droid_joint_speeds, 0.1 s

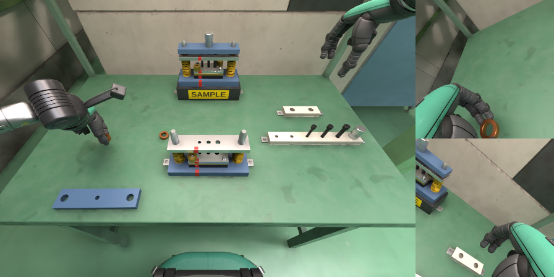R joints 128 72 -104 112 80 -72 42, 522 -292 263, 0 0 -100, 100 -1 0, 63, tips 15 8 125, 24 86 126, 6 86 125, -10 40 66, -22 39 59. L joints 70 76 -73 130 -137 86 -90, 448 298 80, -1 0 -100, -83 -56 1, 23, tips 15 -26 124, 24 -64 126, 6 -65 125, -10 -40 58, -21 -40 52. Torso joints 240. Base. Head 0 44. Camera 136 0 465, 62 0 -78, 0 -100 0

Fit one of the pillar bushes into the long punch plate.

[0.00, 0.01, 0.00, 0.01, 0.00, 0.00, 0.00, 0.35, 0.000, 0.000, 0.000, 0.000, 0.000, 0.000, 0.000, 0.000, 0.000, 0.000, 0.000, 0.000, 0.000, 0.000, 0.000, 0.57, -0.37, -0.19, 0.32, 0.27, 0.30, -0.12, 0.91, 0.000, 0.000, 0.000, 0.000, 0.000, 0.000, 0.000, 0.000, 0.000, 0.000, 0.000, 0.000, -0.003, -0.008, -0.010, 0.000, 0.000, 0.000, 0.00, 0.00, 0.00]
